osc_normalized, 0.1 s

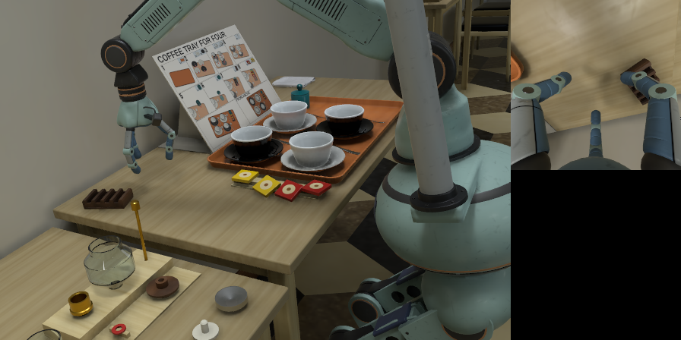R 554 145 840, -1 -2 -100, 77 63 -2, 82, tips 0 -49 147, 43 25 147, -43 25 146. Base. Camera -271 1000 1305, 48 -77 -41, -87 -48 -11

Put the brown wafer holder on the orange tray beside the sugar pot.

[0.066, 0.134, -0.027, 0.006, -0.002, -0.141, -0.17, 0.000, 0.000, 0.000, 0.000, 0.000, 0.000, 0.000, 0.000, 0.000, 0.000, 0.000, 0.000]
